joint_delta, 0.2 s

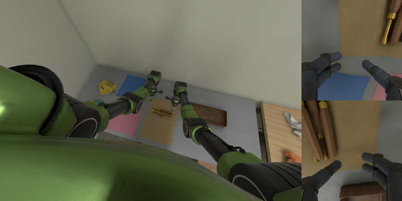R joints -19 24 51 11 -112 20, 496 -64 872, 2 -3 -100, 100 0 2, 38, tips 0 -28 145, 12 27 146, -12 27 147. L joints -9 27 46 7 -112 10, 527 141 874, 0 0 -100, -100 -2 0, 38, tips 0 28 145, 12 -27 146, -12 -27 146. Torso joints 810. Base. Head 18 66. Camera 92 19 1792, 39 13 -91, 30 -95 0

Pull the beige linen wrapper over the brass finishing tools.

R539552413481521452500t500500500i500499500m500500500 L492505490502505502501t500500500i500500500m500499500 B500500500
